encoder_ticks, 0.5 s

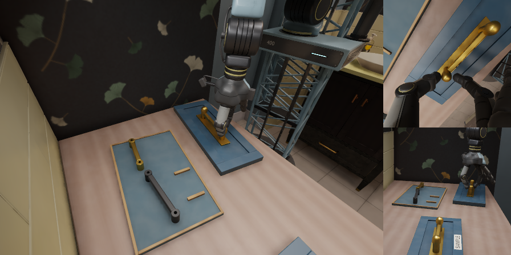R joints 11 41 22 119 -35 26 -162, 615 72 77, 0 0 -100, -94 -33 0, 27, tips 0 -26 176, 30 124 157, 0 24 178, -30 124 157. Torso joints 599. Base. Camera 1058 355 461, -56 -55 -61, -73 68 5
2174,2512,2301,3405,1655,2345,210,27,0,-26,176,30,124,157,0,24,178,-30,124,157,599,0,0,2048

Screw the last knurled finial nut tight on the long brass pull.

2153,2507,2277,3402,1702,2342,384,6,0,-16,173,30,118,162,0,12,174,-30,119,162,598,0,0,2048
